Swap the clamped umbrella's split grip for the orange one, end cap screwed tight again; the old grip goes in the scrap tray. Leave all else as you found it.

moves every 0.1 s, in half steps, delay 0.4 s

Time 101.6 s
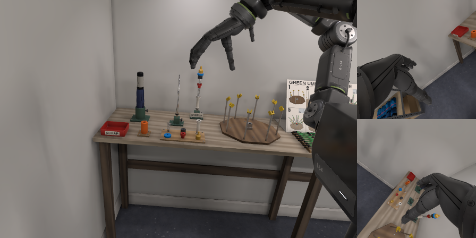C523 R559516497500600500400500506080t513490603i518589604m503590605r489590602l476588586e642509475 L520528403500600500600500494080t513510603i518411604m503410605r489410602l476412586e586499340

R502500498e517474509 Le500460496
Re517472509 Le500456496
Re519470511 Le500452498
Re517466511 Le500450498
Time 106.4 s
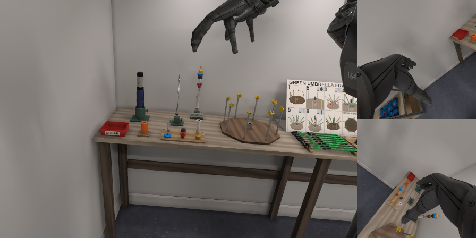C523 R559516497500600500400500506080t513490603i518589604m503590605r489590602l476588586e654455485 L520516403500600500600500494080t513510603i518411604m503410605r489410602l476412586e584434349

Re490472505 L504470498e498472502
L502478498e498480502
hold
hold
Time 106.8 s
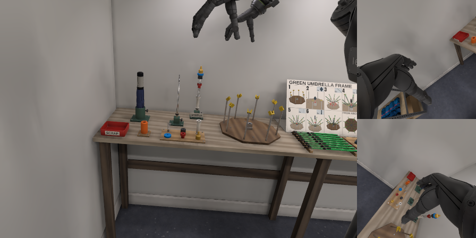C523 R559516497500600500400500506080t513490603i518589604m503590605r489590602l476588586e651447486 L520508403500600500600500494080t513510603i518411604m503410605r489410602l476412586e584425349

hold
hold
L504498498502500500500
L510506503506500496500
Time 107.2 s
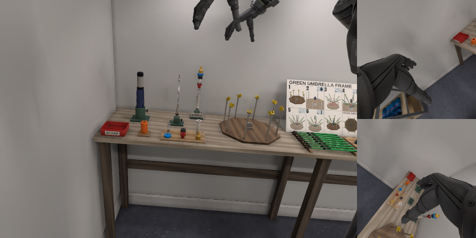C523 R559516497500600500400500506080t513490603i518589604m503590605r489590602l476588586e650442487 L520504403500600500600500494080t513510603i518411604m503410605r489410602l476412586e584421349

L523518514513502487500
L540534529522504476500
L557544546536504463500
L576548563549502451500
L593544574560500440500e418540451
